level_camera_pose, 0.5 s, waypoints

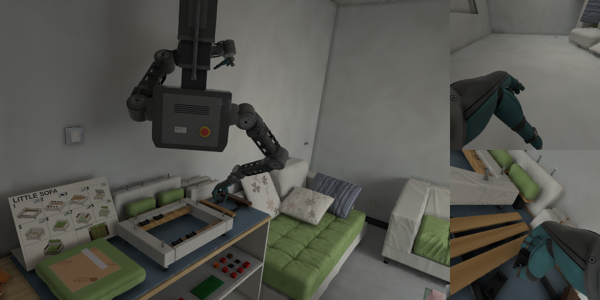R 39 782 1755, 0 100 -1, -99 0 12, 40, tips 16 20 124, 24 75 125, 6 75 125, -10 42 56. L -25 -47 1877, -55 54 64, -61 27 -75, 96, tips 15 12 123, 21 -106 124, 4 -106 125, -13 -107 122. Base. Camera 864, 2 25 97, 100 -9 0
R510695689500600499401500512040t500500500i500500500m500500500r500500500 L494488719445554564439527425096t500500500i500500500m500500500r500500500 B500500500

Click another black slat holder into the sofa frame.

R490681669500600499401500483025t503530491i499486497m500487496
